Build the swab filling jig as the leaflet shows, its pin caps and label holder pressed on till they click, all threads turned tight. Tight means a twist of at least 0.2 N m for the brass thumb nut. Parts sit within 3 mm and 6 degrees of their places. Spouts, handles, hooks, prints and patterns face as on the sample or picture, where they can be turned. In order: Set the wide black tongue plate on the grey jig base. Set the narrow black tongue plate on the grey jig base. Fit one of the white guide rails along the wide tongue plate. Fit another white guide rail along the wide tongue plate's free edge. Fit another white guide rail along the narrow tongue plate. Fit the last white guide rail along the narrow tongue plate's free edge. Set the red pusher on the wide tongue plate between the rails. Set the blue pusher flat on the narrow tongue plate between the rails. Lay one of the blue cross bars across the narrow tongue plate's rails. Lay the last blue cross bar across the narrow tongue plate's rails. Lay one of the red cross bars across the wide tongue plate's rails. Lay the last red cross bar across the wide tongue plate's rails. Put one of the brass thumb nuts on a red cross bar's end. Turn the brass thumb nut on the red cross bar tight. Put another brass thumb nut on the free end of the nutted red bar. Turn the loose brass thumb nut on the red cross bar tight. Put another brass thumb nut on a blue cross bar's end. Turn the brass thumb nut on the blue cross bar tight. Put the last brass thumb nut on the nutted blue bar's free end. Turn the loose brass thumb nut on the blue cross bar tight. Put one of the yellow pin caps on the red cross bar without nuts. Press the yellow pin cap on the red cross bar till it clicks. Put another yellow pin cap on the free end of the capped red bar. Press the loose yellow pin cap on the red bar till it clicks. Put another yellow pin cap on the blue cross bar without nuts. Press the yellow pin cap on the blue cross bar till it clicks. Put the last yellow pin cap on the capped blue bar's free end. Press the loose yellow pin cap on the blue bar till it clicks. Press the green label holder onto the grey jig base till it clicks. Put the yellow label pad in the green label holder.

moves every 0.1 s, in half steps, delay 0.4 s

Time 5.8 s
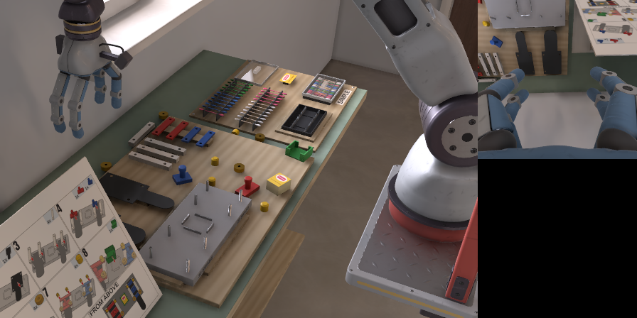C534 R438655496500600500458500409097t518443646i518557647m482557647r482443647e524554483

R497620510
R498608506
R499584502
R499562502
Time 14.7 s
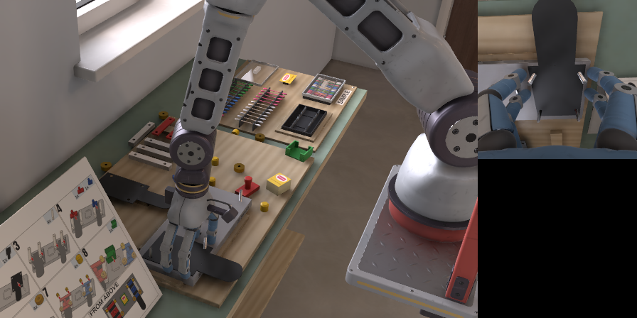C534 R485716478500600500458500409091t518446647i518553647m482553647r482446647e514563477

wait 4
R500478500
R499458502t500504500i500499500m500499500r500501500
R493450512t500508500i500496500m500496500r500504500
R482460527t500506500
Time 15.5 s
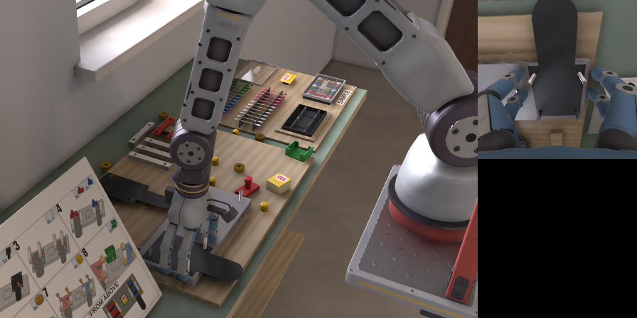C534 R485716478500600500458500409100t518442647i518558647m482557647r482442647e514563477

R464466551i500495500m500495500r500505500
R448474573i500495500m500495500r500505500
R438482589i500495500m500495500r500505500
R436490595t500501500
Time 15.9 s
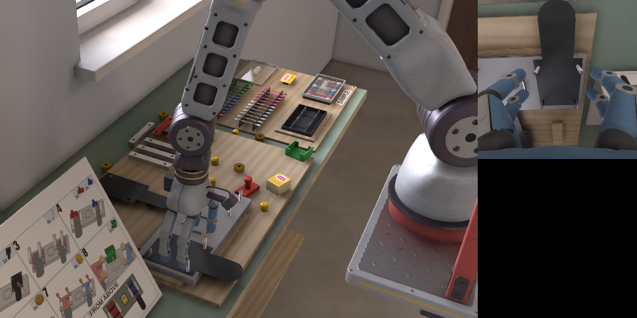C534 R484709480500600500458500409092t518447647i518556647m482555647r482444647e518558477

R435496596t500503500
R432500597t500501500i500497500m500497500r500503500
R434506595t500504500i500492500m500492500r500508500
R434512595502502501500t500501500i500499500m500501500r500501500
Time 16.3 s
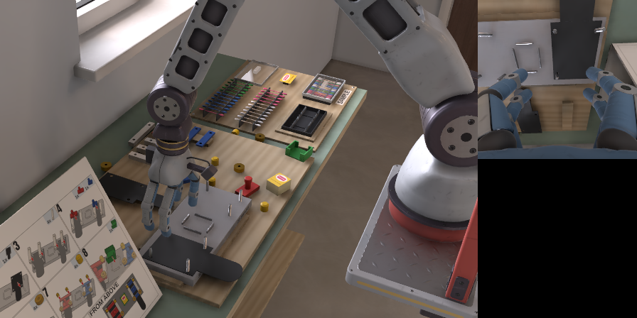C534 R473704495500600499458499409085t518449647i518550647m482550647r482450647e520558486

R438518589i500502500m500502500r500498500
R444524581
R460532560
R475534536
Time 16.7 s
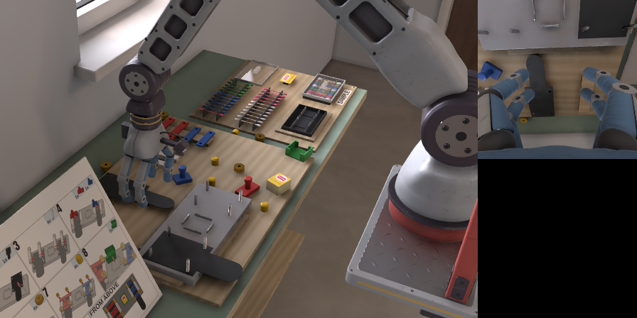C534 R460704515501600499458499409077t518452647i518545647m482545647r482455647e516565497

R488522516
hold
hold
hold
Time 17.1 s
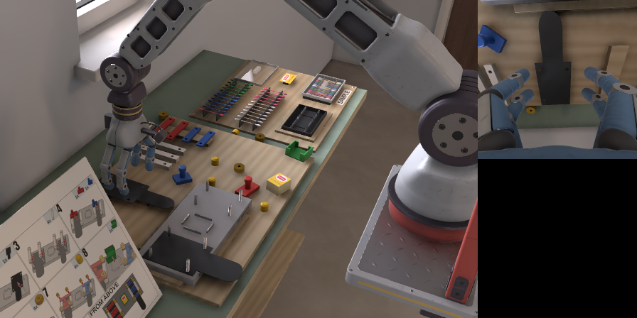C534 R450710530500600499457500410080t518451647i518548647m482548647r482452647e510576506

R503510500500498500500
R504522501
R506530502501498498500
R504532501
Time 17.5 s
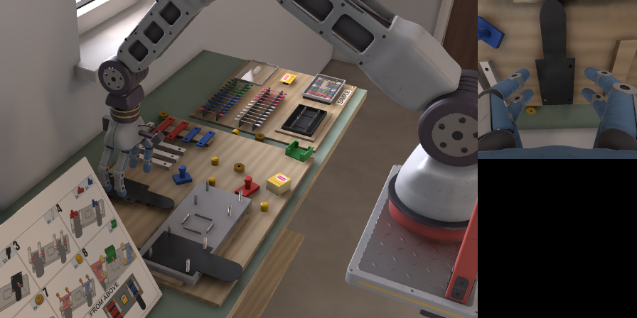C534 R449711532500600500457500410081t518451647i518548647m482548647r482452647e509579507

R501530498
R500528500
R500516500
hold
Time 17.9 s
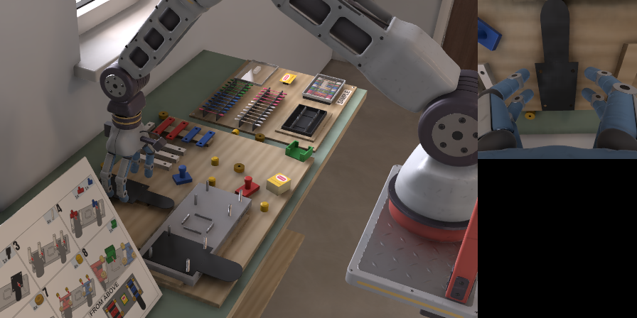C534 R450716532501600500459500409081t518451647i518548647m482548647r482452647e508581508

hold
Rt500502500i500499500m500498500r500502500
hold
Rt500505500i500493500m500493500r500507500
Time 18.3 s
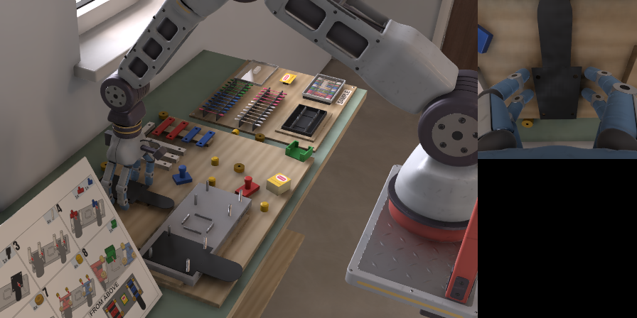C534 R450721532501600500459501409081t518451647i518548647m482548647r482452647e506585508

Rt500501500i500499500m500499500r500501500
Rt500499500i500499500m500499500r500501500
Rt500503500i500494500m500494500r500506500
Rt500501500i500499500m500499500r500501500
Rt500504500i500497500m500498500r500502500
Rt500502500i500496500m500496500r500505500
Rt500504499i500492499m500492499r500508499
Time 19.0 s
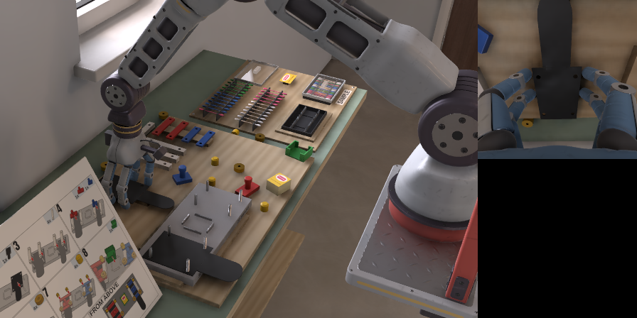C534 R450720532501600500459501409075t518454647i518545647m482544647r482455647e506585508

hold
Rt500504500i500494500
Ri500495500
Rm500494500
hold
R500498500
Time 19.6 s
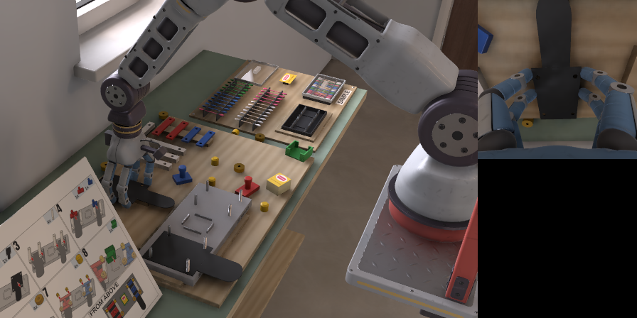C534 R450720532501600500459501409068t518457646i518541646m482541646r482457646e506585508

R503482500
R510464497
R530450493
R551448488
R569454484
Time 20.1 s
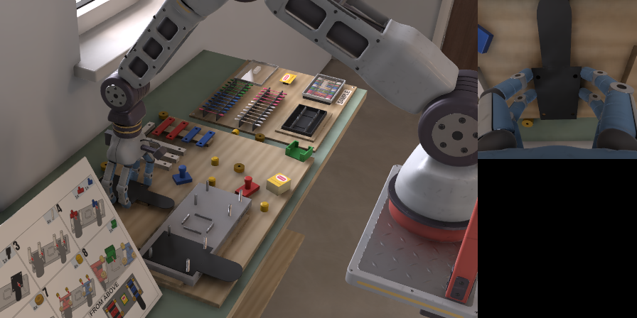C534 R450720532501600500459501409068t518457647i518542647m482542647r482458646e506585508

R579466482
R586476482500500500500
R587482480
R588488479
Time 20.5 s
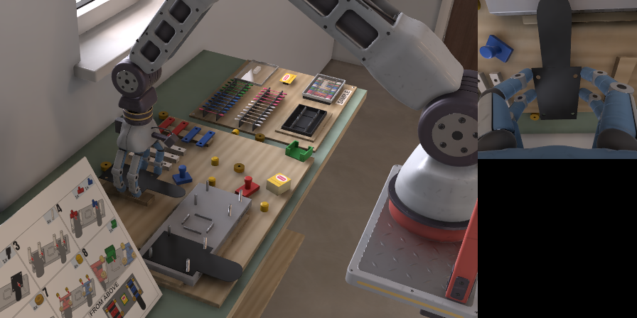C534 R457710530500600500459501409068t518457647i518542647m482542647r482458646e511575507

R588492479
R587498480
R587502480
R584508481
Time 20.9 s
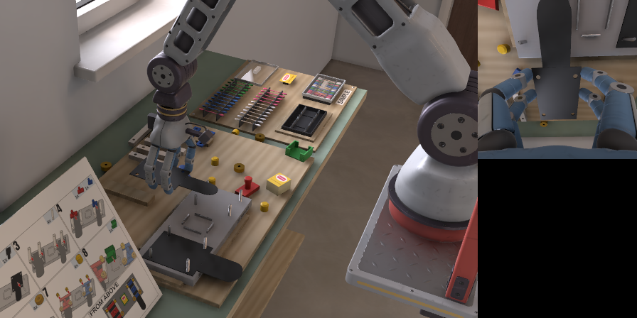C534 R475706526500600501459500409068t518457647i518542647m482542647r482458646e520563505

R576512482500502500500
R555518486
R536520492
R517514498
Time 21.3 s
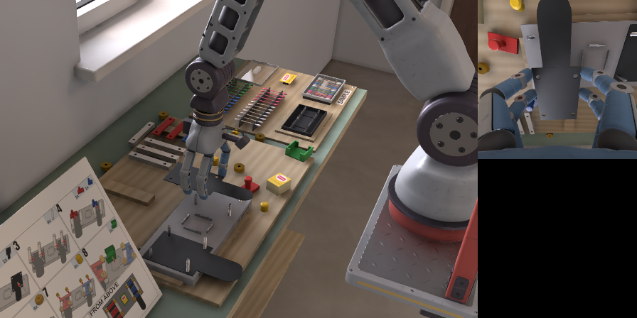C534 R493705522500600501459500409068t518457647i518542647m482542647r482458646e527556505

R506506499
hold
hold
hold
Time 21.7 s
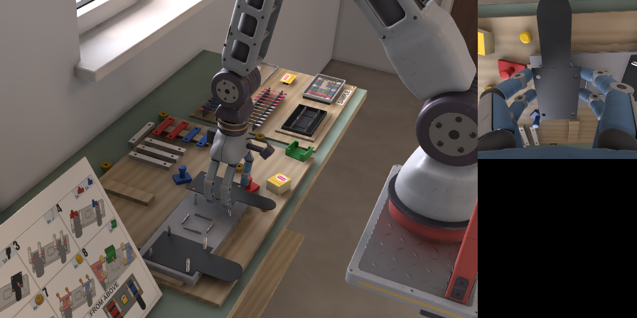C534 R503709519500600501458500409068t518457647i518542647m482542647r482458646e529555506

R502502501
R504506501500498500500
R503508500
R500510500
R500510500
R500510500
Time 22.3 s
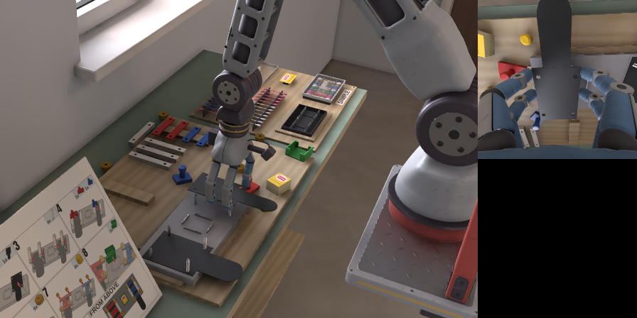C534 R504709519500600501458500409068t518457647i518542647m482542647r482458646e529556506

R500510500
R500512500
R500510500
R500510500
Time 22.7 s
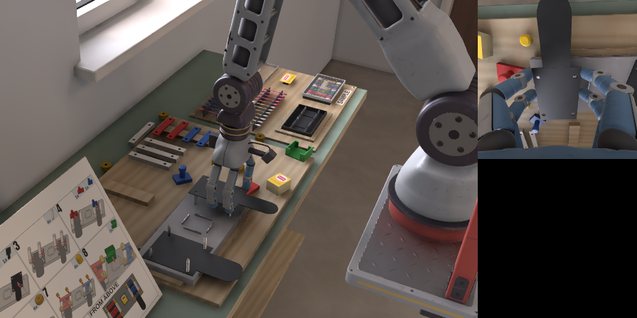C534 R504711520500600500459500409068t518457647i518542647m482542647r482458646e528557507

R500510500
R500510500
R500510500
R500510500
